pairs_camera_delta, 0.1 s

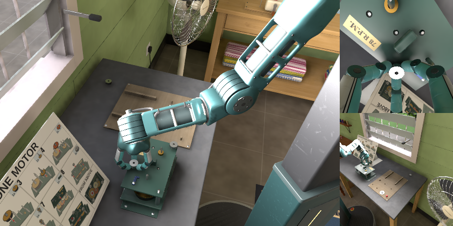R -109 152 975, -9 71 69, 2 70 -72, 20, tips 0 -18 152, 16 9 152, -15 9 152. Base. Camera 892, 9 -71 -70

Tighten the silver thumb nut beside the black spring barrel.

position x=+0 y=-1 z=-1 rotation rx=-2.7 ry=+20.2 rz=+19.3 grip=-16 thumb thumb_x=+0 thumb_y=+10 thumb_z=-5 index index_x=-12 index_y=-7 index_z=-7 middle middle_x=+12 middle_y=-8 middle_z=-7 | base forward=+0 left=+0 turn_left=+0.0
